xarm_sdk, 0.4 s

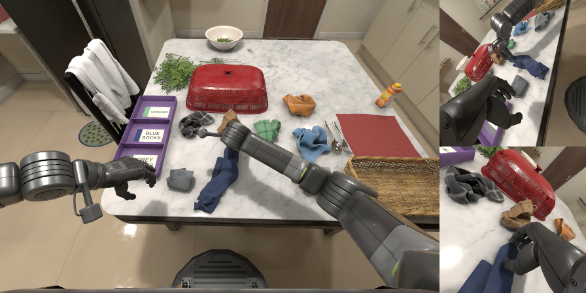R 537 -43 24, 0 0 -100, 99 -13 0, 35, tips 15 22 124, 21 71 125, 4 72 125, -12 72 122, -28 74 109. L 302 218 145, 0 -1 -100, -71 70 0, 39, tips 15 -19 124, 21 -74 125, 4 -74 125, -13 -75 122, -28 -76 109. Base. Head 0 52. Camera 77 2 644, 60 0 -80, 0 -100 0
right.set_servo_cartesian([536.8, -43.4, 24.3, -179.8, 0.2, 82.4])
right.set_gripper_position(306)
right.move_thumb(15.3, 22.1, 124.1)
right.move_index(20.6, 71.5, 125.3)
right.move_middle(4.2, 71.8, 125.1)
right.move_ring(-12.3, 72.0, 121.6)
right.move_little(-27.8, 74.1, 109.1)
left.set_servo_cartesian([301.9, 218.2, 144.8, -179.9, -0.4, -134.8])
left.set_gripper_position(349)
left.move_thumb(14.9, -19.5, 124.3)
left.move_index(20.9, -74.0, 125.1)
left.move_middle(3.9, -73.9, 125.1)
left.move_ring(-12.9, -75.0, 121.6)
left.move_little(-27.9, -76.3, 109.4)
base.move(0.0, 0.0, 0.0)
head.move(0.0, 51.9)

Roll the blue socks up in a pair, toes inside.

right.set_servo_cartesian([537.8, -44.0, 15.1, -179.8, -0.2, 81.9])
right.set_gripper_position(302)
right.move_thumb(15.3, 22.6, 124.0)
right.move_index(21.1, 71.2, 125.3)
right.move_middle(4.2, 72.2, 125.1)
right.move_ring(-12.3, 72.3, 121.7)
right.move_little(-27.7, 74.4, 109.1)
left.set_servo_cartesian([301.9, 218.2, 144.9, -179.9, -0.4, -134.8])
left.set_gripper_position(352)
left.move_thumb(15.1, -19.5, 124.3)
left.move_index(20.9, -74.0, 125.0)
left.move_middle(4.0, -73.9, 125.0)
left.move_ring(-12.9, -74.3, 121.6)
left.move_little(-27.8, -75.7, 109.4)
base.move(-0.2, 0.2, 0.0)
head.move(-0.1, 51.8)
